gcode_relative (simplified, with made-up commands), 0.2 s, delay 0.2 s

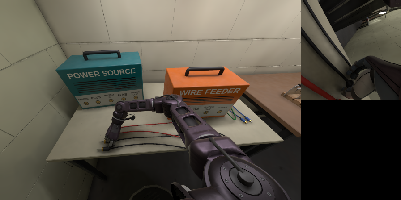R 447 29 814, 15 42 -90, -89 45 6, 29, tips 13 19 105, 20 60 105, 5 60 105, -8 33 55, -18 33 50. Base. Head -28 43. Camera 125 -40 1363, 65 -34 -68, -46 -89 0

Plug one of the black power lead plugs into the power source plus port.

G91 G1 X4.4 Y8.9 Z-1.1 A0.0 B0.0 C0.0 S28.7
